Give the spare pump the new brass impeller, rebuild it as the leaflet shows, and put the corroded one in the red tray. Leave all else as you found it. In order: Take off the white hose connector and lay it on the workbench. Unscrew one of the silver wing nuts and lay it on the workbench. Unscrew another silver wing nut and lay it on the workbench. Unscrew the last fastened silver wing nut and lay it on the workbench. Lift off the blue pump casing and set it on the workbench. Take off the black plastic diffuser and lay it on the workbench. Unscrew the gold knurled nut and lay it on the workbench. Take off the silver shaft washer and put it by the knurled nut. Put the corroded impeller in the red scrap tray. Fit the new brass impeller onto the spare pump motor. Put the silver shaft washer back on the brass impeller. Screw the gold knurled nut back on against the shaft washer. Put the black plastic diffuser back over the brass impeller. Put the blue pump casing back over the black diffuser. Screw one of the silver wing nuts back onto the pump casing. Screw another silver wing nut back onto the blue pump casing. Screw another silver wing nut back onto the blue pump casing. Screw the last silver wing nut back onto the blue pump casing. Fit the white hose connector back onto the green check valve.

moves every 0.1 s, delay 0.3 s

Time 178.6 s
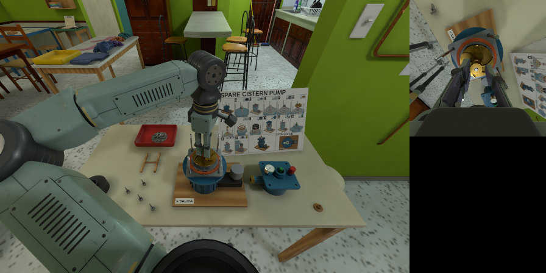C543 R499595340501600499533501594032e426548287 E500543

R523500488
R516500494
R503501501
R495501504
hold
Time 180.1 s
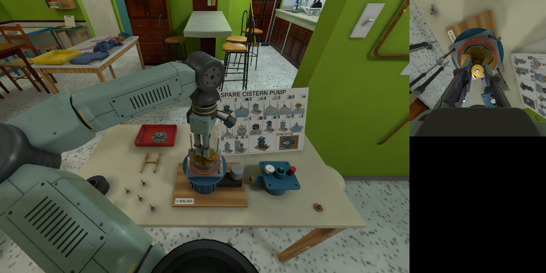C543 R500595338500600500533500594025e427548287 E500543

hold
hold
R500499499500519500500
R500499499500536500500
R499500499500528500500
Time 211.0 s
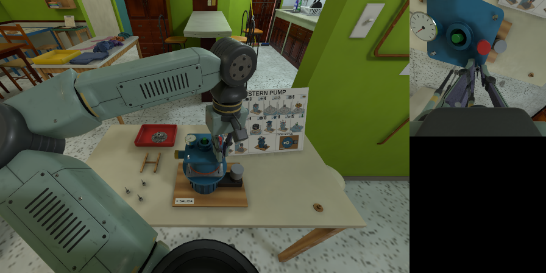C543 R512587326500600500595500532011e431540289 E500543

hold
R500500500
hold
hold
hold
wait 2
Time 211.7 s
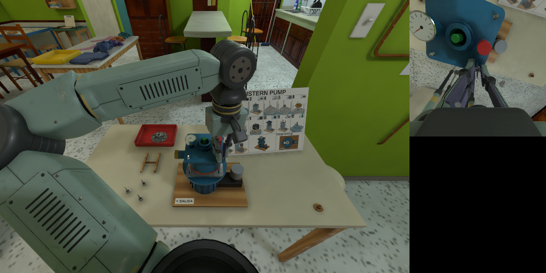C543 R513587326500600500595500532011e431541289 E500543

R500499500500517500500
R500499500500532500514
R500499500500524500509
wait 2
R500499500500500500514
R499495500
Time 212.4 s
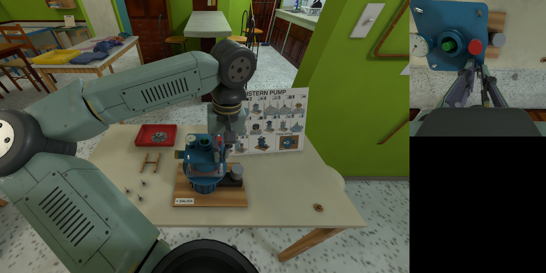C543 R513587326500600500600500501020e431546293 E500543

R498491498
R495494491
R490498485
R481500489e486506481
R478500495
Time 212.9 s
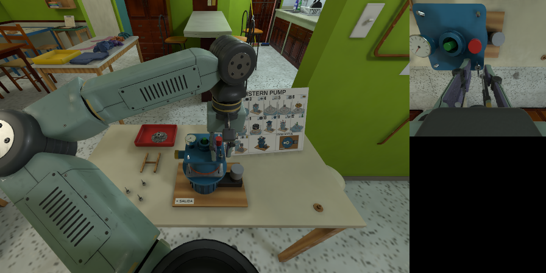C543 R512584325500600500600500501034e430546292 E500543

R494500491
R514500484
R525500487
R525500497
R514500517
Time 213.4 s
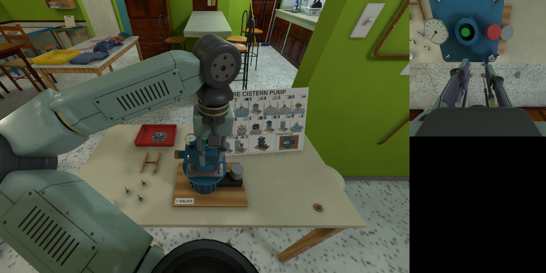C543 R507584319501600500600499501034e427547286 E500543

R503500529e508499512
R492501516e497503498
R482501497
R475500491
R475500496
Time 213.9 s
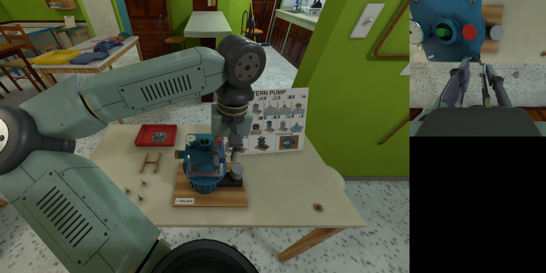C543 R514584324500600499600500501034e431544292 E500543

R493500492
R514500484
R525500487
R524500497e515485513
R514500516e513490513
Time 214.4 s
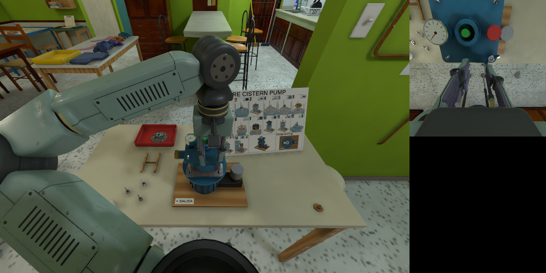C543 R507584319501600500600499501034e427547286 E500543

R503500528
R492500516
R482500497
R474500491
R475500495
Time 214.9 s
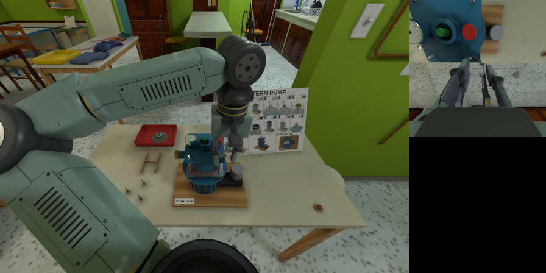C543 R514584324500600499600500501034e431544292 E500543

R494500492
R514500484
R525500487e513484510
R525500497
R514500516
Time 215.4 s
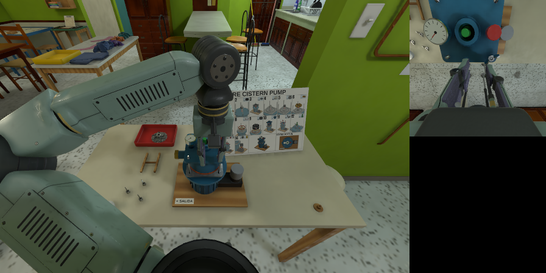C543 R507584319501600500600499501034e427546286 E500543

R503500528
R492501516
R482501498
R474500492
R475500495e484510480
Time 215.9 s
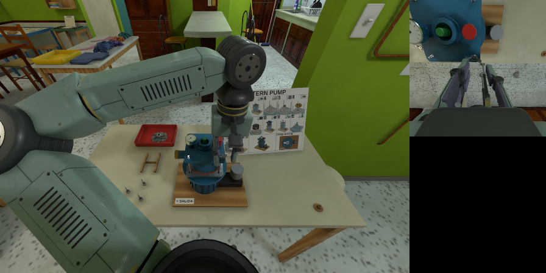C543 R514584324500600499600500501034e431544292 E500543

R494500491e495499490
R514500484e506489502
R525500486
R524500497
R514500516
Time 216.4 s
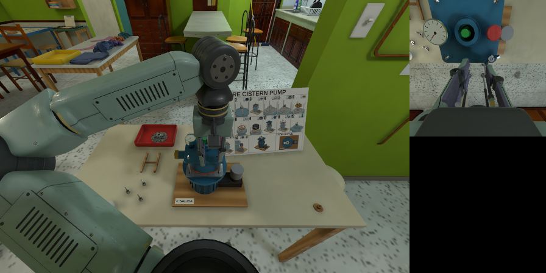C543 R507585319501600500600499501034e427546285 E500543

R503500528
R492500517
R482500497
R474500491e482509477
R475500495
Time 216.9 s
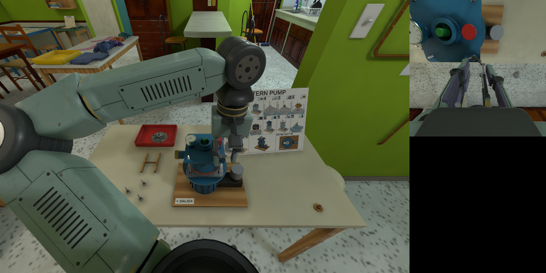C543 R514585324500600499600500501034e431544292 E500543

R493500492
R514500485
R525500487
R525500496
R515501516
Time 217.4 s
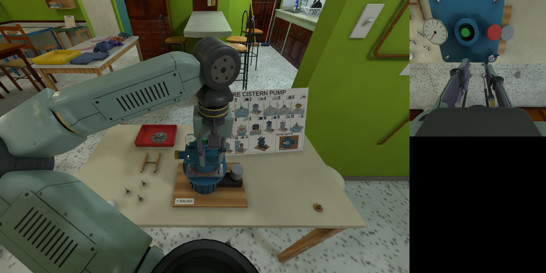C543 R507585319501600500600499501034e427546285 E500543

R502500528e508499511
R491500517e497503497
R482501497
R475500491
R474499497
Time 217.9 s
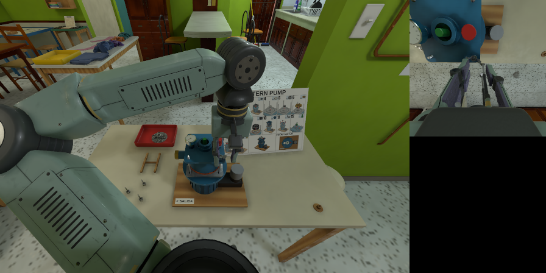C543 R514585324500600499600500501034e431543291 E500543

R482500501
hold
R499500500
hold
R502500498
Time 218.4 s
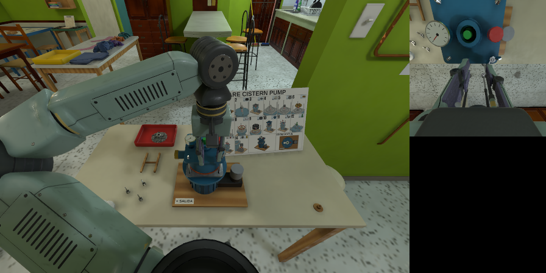C543 R504585322501600500600499501034e425548283 E500543

R511500491
R522500484
R526500487
R523500497e514486513
R515500516e513491514
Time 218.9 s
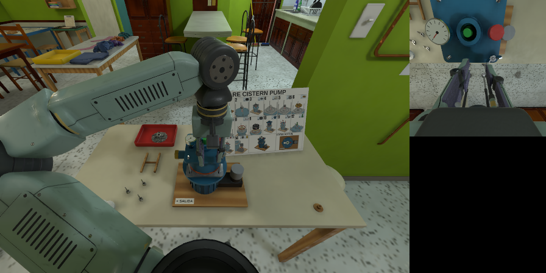C543 R507585319500600500600500501034e427545285 E500543

R503500528
R491500516
R482501497
R475500492
R476500495
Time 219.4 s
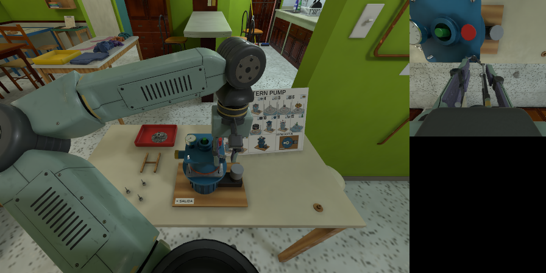C543 R514585324500600499600500501034e431542291 E500543

R493500491
R514500484e506489501
R525500487
R524500497
R514500516
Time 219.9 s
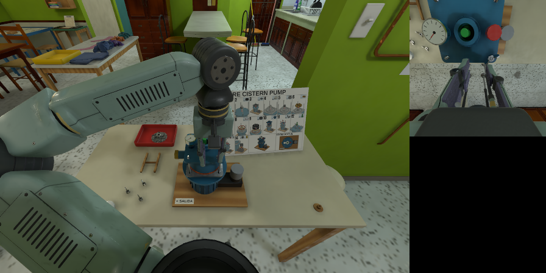C543 R507585319501600500600499501034e427545285 E500543

R503500528
R492500516
R482501497
R474500492e482509477
R475499495
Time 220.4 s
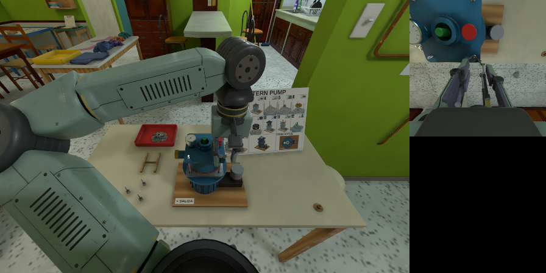C543 R514585324500600499600500501034e431542291 E500543

R493500491
R514500484
R526500487
R525500498
R514500516
